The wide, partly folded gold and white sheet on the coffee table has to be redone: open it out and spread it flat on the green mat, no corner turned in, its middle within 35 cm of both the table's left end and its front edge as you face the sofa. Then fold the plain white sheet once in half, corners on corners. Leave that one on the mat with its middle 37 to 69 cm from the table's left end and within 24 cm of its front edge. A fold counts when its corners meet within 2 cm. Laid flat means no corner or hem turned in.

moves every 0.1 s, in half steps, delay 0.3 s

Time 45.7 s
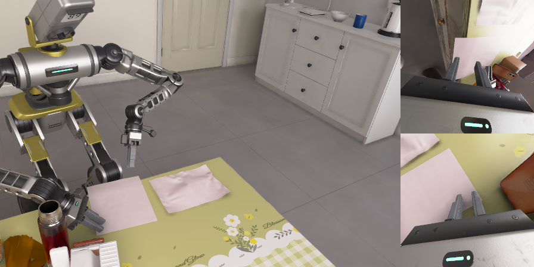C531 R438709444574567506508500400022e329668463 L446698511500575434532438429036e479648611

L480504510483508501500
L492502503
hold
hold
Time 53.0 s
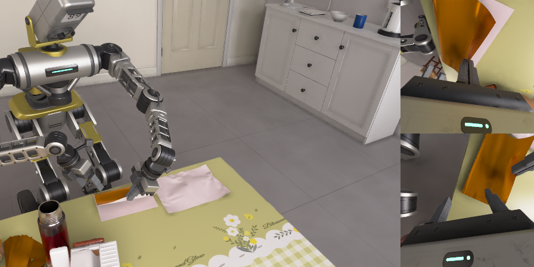C531 R421696477536591518586474456079e331656455 L453699468447585500544527414001e463639536

R531502514482470509506
R531504514483470508500
R529504515485470509505
R531502514482470509500
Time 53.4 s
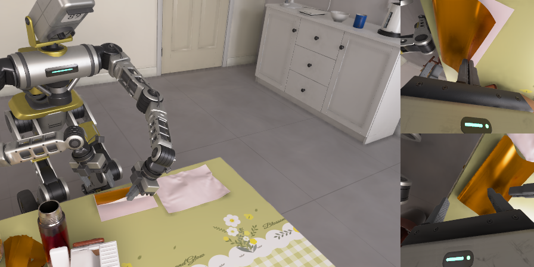C531 R427697481525596512595477480090e344654455 L453699468447585500544527414001e463639536

R531502514482472509506
R530502512482472509500
R530502512483470508503
R526510510483470508500
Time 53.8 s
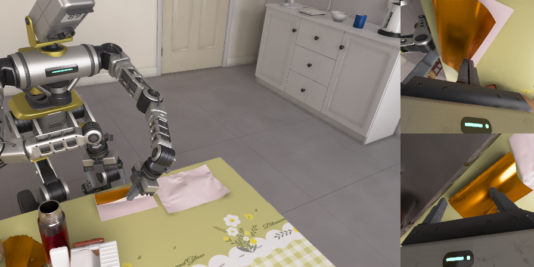C531 R434698484517599504598483506101e358651457 L453699468447585500544527414001e463639536

R521518507482472509500
R511528501483474508500
R502534499488476507500
R499536498492486503500
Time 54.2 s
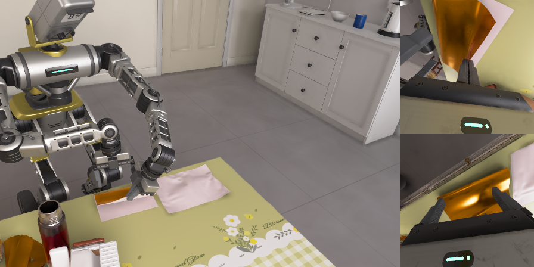C531 R440699487510599493595492529110e369647462 L453699468447585500544527414001e463639536

R500532500
R500526500500500500500
R500518500
R500512500
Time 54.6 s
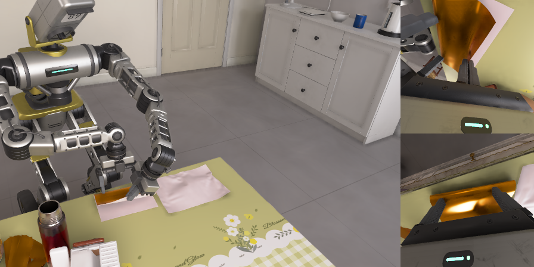C531 R442706487507599485589501545110e373647465 L453699468447585500544527414001e463639536

R500510500
hold
hold
L500506500501500502529
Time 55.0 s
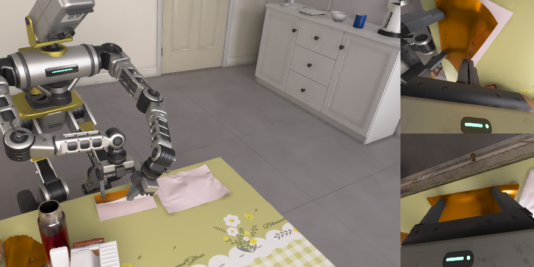C531 R442710487507599485589501545110e373648466 L453699468447585500544527414001e463639536

L500512497501500502540
L502514496500502500540
L504510495500500500522
L504502495500500500500
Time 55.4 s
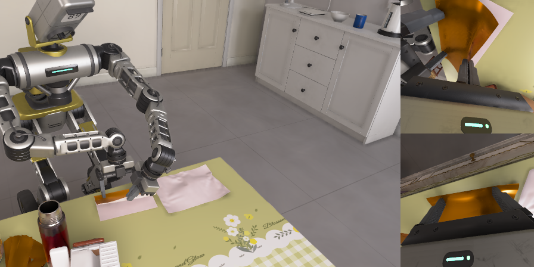C531 R442710487507599485589500545110e372649466 L453699468447585500544528415010e462639535

L504492495
L500476497
R497504500 L500462500
R497486502 L506456505499496498500
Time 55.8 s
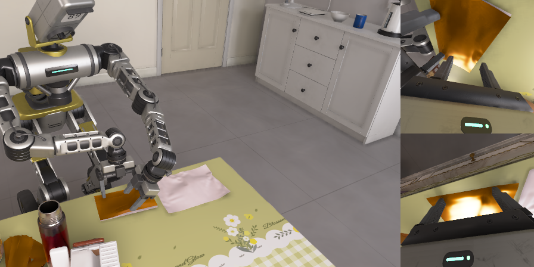C531 R442710487507599485589500545110e372649466 L454701467447585501544528414062e459639532

R492466503e497494492 L513456510498490497510e550486542
R482454496505510496500 L521464514495480496500e558490559
R467458487511520494500 L528476519491472495508e561500572
R458462482514524492500 L533482523489468493500e556502578
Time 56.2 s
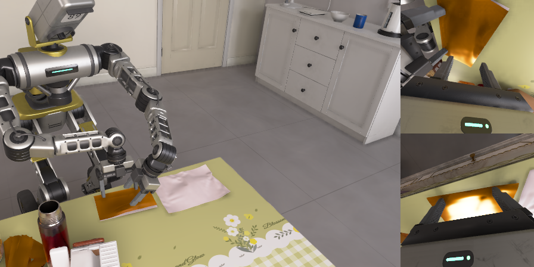C531 R442709487507599485589501545110e372648465 L454694467448585500545527415062e463637536

R454464480515526491500 L533482523489468493508e546498573
R452466477515528491500 L533482523491470495500
R452468477515528491500 L533484523491470495507
R452468477515528491500 L533482523489470493500
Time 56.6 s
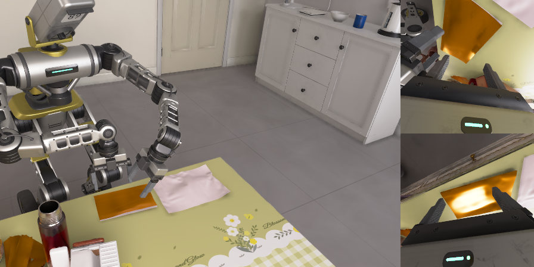C531 R435700485510599490594494534110e365647459 L460688471453587485562520424080e476635551

R453466478515528491500 L534482524489468493508
R453466478517528489500 L535482526489468493500
R454468477515526491500 L534482524491470495507
R458470479514524492500 L533482523491472495500
